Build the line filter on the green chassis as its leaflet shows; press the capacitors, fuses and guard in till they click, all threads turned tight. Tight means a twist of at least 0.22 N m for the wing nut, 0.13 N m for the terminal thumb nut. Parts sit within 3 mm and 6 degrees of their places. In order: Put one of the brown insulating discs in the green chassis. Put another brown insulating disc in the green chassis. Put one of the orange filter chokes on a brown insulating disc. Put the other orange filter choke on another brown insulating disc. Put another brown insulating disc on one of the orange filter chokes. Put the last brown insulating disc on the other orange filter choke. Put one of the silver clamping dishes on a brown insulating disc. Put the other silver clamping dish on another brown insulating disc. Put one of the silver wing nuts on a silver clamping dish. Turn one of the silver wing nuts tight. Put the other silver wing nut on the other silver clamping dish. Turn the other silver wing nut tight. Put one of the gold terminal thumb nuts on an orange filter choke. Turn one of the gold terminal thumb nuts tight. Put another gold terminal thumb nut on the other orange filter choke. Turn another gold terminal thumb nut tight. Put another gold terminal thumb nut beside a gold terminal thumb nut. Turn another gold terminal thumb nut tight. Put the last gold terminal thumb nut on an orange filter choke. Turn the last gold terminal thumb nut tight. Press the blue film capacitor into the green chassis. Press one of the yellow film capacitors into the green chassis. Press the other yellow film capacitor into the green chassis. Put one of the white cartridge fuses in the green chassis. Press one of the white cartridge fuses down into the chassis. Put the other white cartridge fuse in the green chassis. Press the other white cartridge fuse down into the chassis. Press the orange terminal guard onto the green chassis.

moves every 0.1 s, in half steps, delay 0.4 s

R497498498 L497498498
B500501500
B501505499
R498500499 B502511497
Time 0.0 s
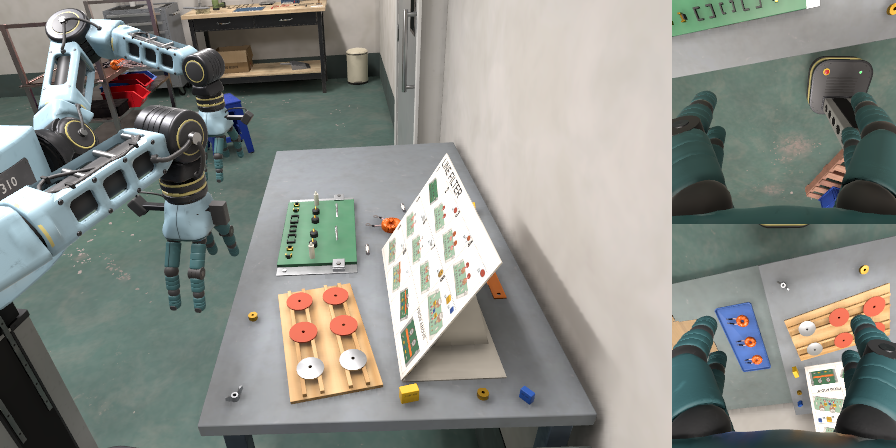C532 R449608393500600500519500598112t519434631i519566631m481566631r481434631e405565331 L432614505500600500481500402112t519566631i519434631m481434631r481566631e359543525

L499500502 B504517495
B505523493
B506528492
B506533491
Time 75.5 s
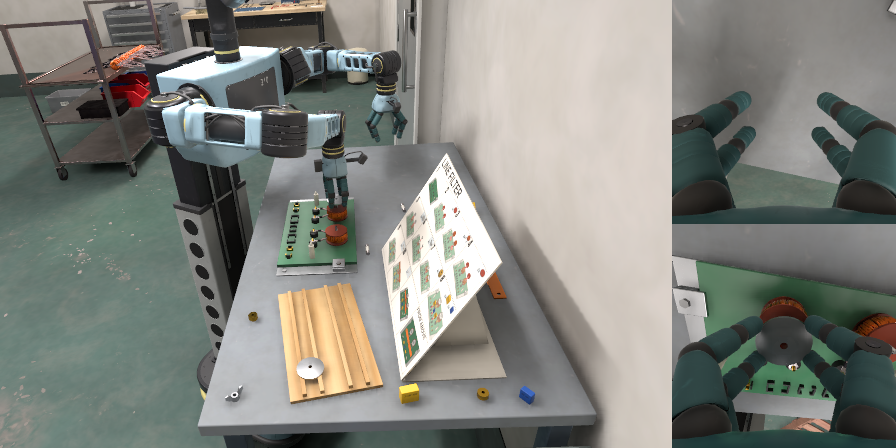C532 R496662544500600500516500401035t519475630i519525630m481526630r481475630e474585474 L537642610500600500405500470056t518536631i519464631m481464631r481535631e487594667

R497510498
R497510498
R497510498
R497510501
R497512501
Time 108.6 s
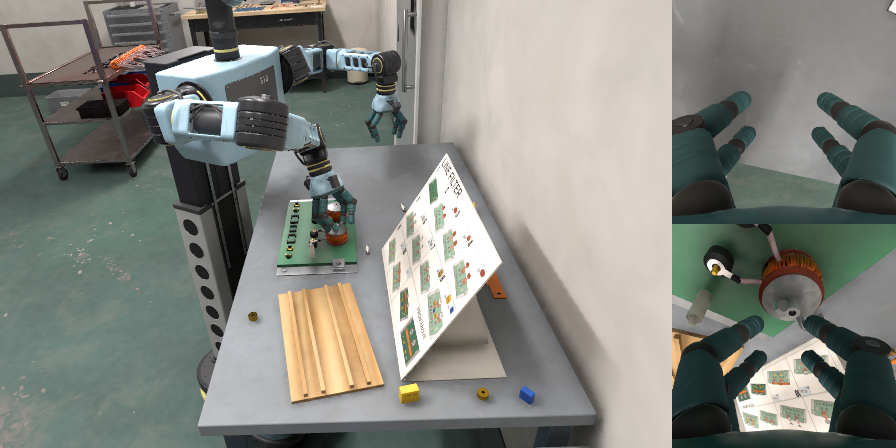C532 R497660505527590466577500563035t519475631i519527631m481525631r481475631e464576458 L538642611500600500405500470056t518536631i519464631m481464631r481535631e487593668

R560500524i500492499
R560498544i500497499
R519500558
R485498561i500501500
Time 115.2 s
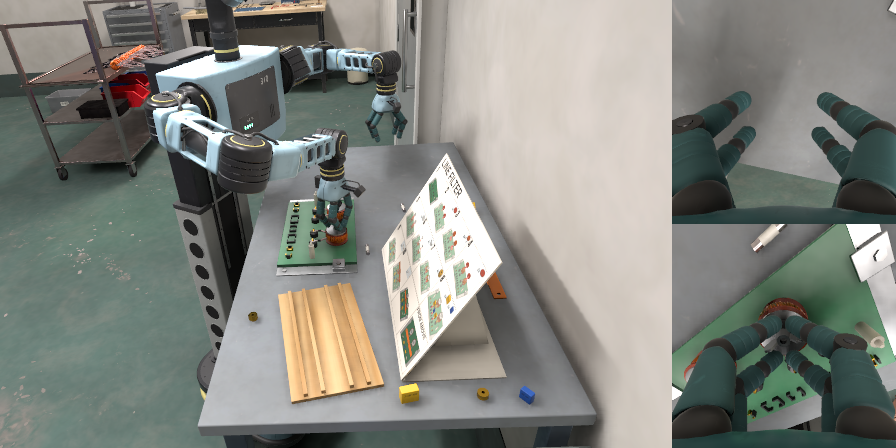C532 R495663514500600500429500429002t519491631i519509631m481509631r481491631e457591450 L537642611500600500405500470056t518536631i519464631m481464631r481535631e486593667

R498500499500618500500r500498501
R497500498500612500500
R497500498500578500500
R496500500500542500500r500497501
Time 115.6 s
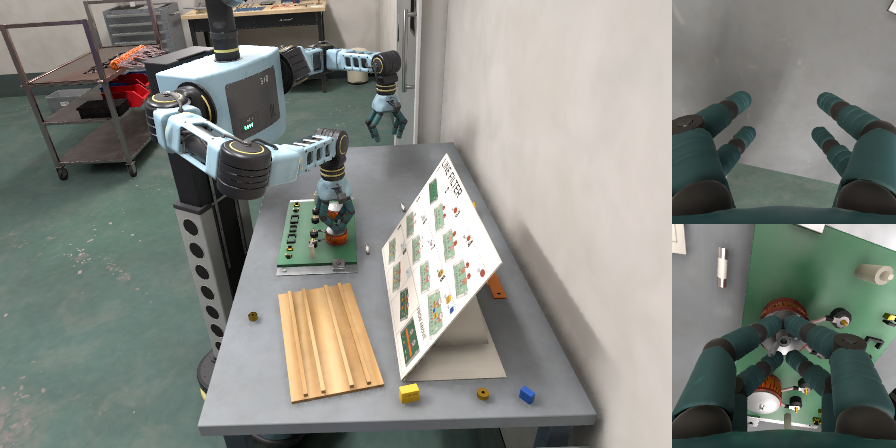C532 R495663514500600500400500490001t519491631i519508631m481509631r481492631e456593449 L537642611500600500405500470056t518536631i519464631m481464631r481535631e486593667

hold
Ri500503501
R498500499r500497501
R498500499500506500500
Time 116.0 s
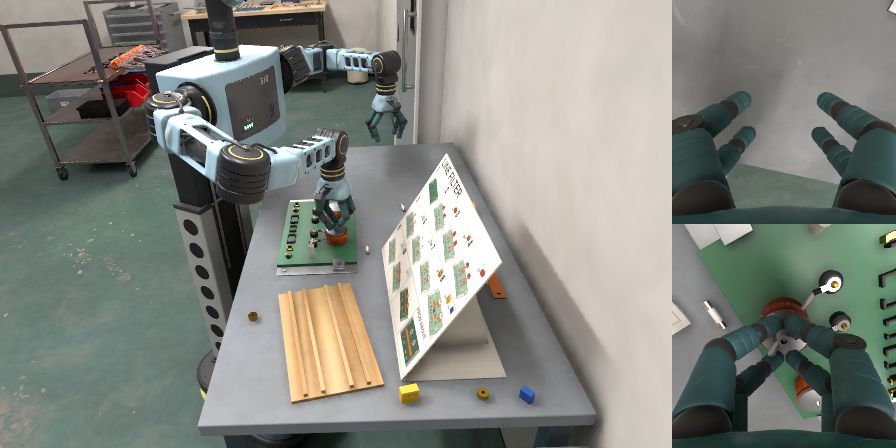C532 R495663513500600500411500546001t519491631i519508631m481509631r481492631e456595449 L537642611500600500405500470056t518536631i519464631m481464631r481535631e486593668

R498500499500532500500i500504501
R498500499498564499500r500496501
R498500499498588499500i500504501
R498500499500598500500
R496500500500600500500i500504501e495510497
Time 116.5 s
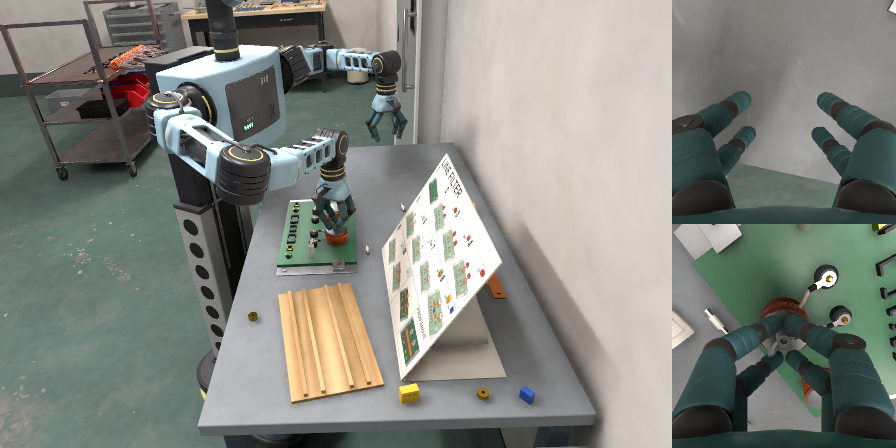C532 R495663514500600500414500550001t519491631i519508631m481509631r481492631e456595449 L537642611500600500405500470056t518536631i519464631m481464631r481535631e486593667

R497500498500596500500r500495501
R497500498500568500500i500505502
hold
Rr500494502
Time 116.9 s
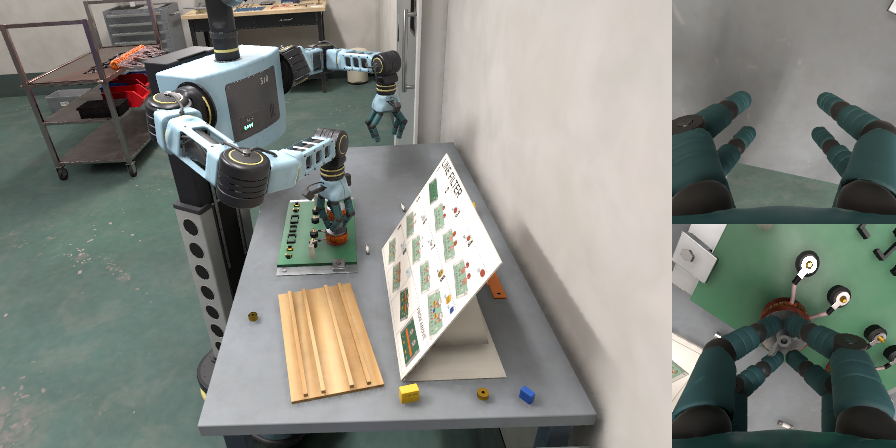C532 R495663514500600500447500585002t519491631i519508631m481509631r481492631e455598449 L537642611500600500405500470056t518536631i519464631m481464631r481535631e486593667

hold
Ri500506502
R498498499500498500500r500493503 L498500496500498500500t500494500i500506500m500506500r500494500
R498496499500480500500 L503504479500484500500t500488500i500512500m500512500r500488500
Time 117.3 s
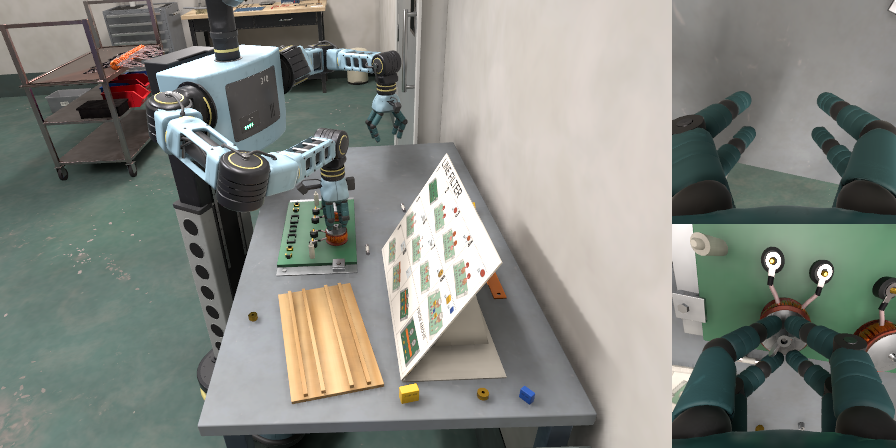C532 R495663513500600500481500598002t519491631i519508631m481509631r481492630e455598449 L537642611500600500405500470056t518536631i519464631m481464631r481535631e486593668

R498492499501462498500 L508510454500466500500t500488500i500512500m500512500r500488500
R497480498501460498500i500506502 L519520416500438500500t500488500i500512500m500512500r500488500
R495468497500470500500 L528530382500416500500t500499500i500502500m500502500r500498500
R488458486500484500500i500501500 L534536360501398498500t500495499i500509498m500509498r500492498
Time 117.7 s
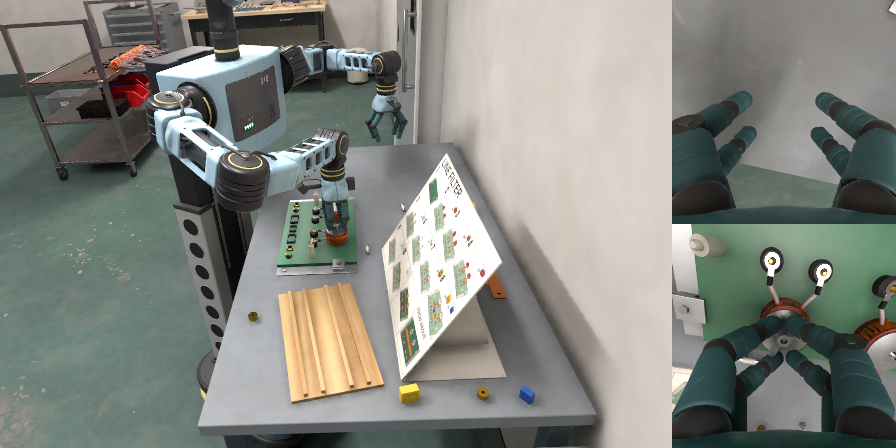C532 R495663514499600500478500597002t519491631i519509631m481509631r481491631e455598449 L538642610500600500405500468046t518530631i519469631m481469631r481531631e487593667

R475458467i500497499r500500499 L535540349499390497500t500496500i500505500m500505500r500495500
R452460432i500496498r500504498 L535540346499386497500t500495499i500507498m500507498r500493498e629442372
R427464399i500496499r500505498 L534538344498386496500t500498501i500502501m500501501r500498501e613452355
R409468375 L536538345498386496500t500497500i500505499m500505499r500495499
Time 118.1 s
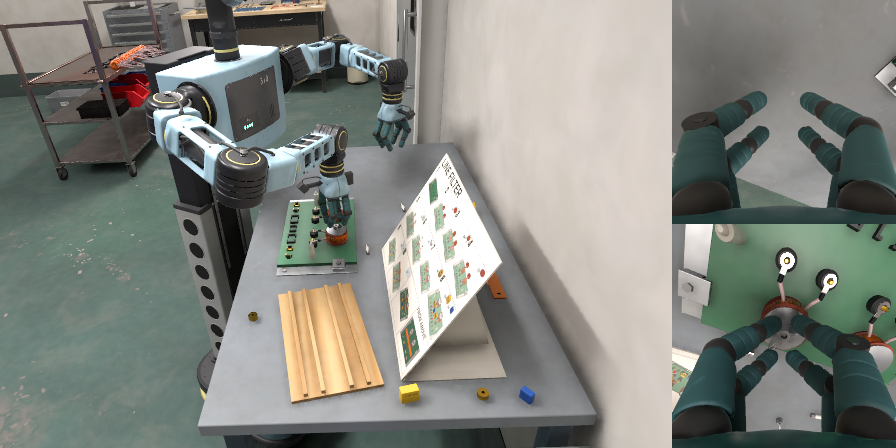C532 R495658513500600500459500591007t519491631i519514633m481509631r481486633e454595448 L542647593499600501428500431028t518522631i519478631m481478631r481522631e506584659

R401474365 L536538345498386496500t500501501i500498501m500499501r500502501
R399476364 L536540347498388496500t500500501i500499501r500501501
R399478364 L535538354498394496500t500501500i500498501r500502501
R399480364 L527534379498412496500
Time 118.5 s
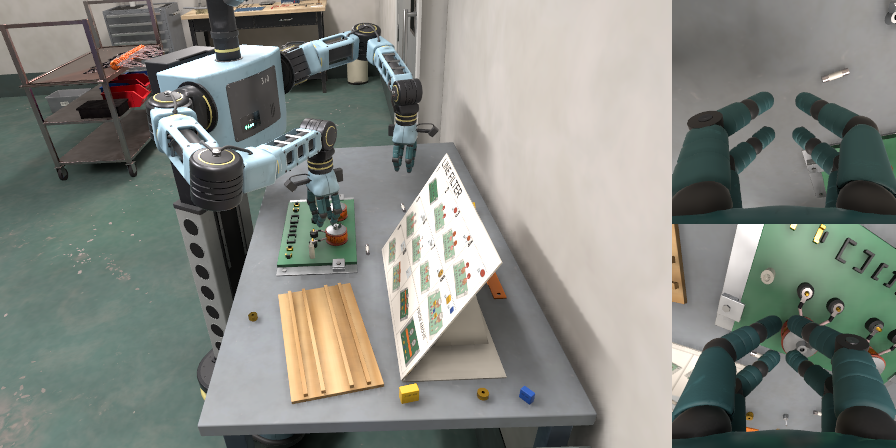C532 R485652498501600501458500591003t519491631i519510631m481509631r481490631e439591437 L549654567499600502486501401017t518517631i519484630m481484630r481516630e527575635

R400480362 L520526410498434496500
R400480362 L511514451498462496500
R399478364
R401478365 L500500496
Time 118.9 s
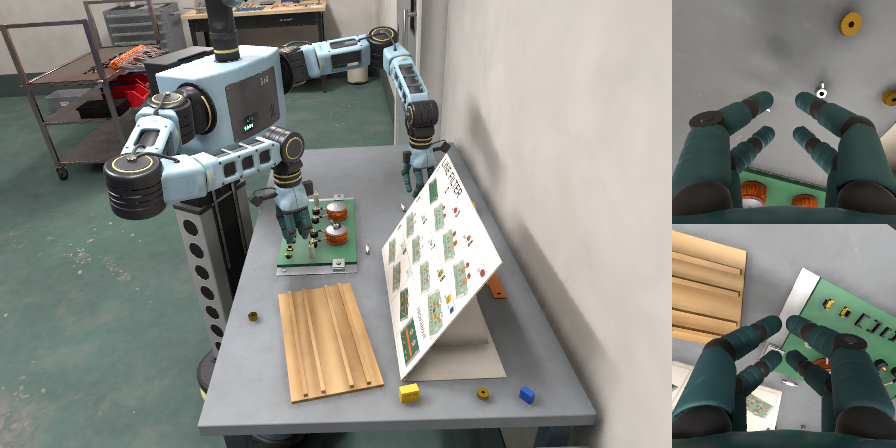C532 R469648475501600501458500591003t519491631i519509631m481509631r481490631e406587431 L555661542498600502547502412018t518517631i519483631m481483631r481517631e535578610

R405478373e387492566 Le501502498
R421482393 L501500503498500499500
R441488419
R465494454
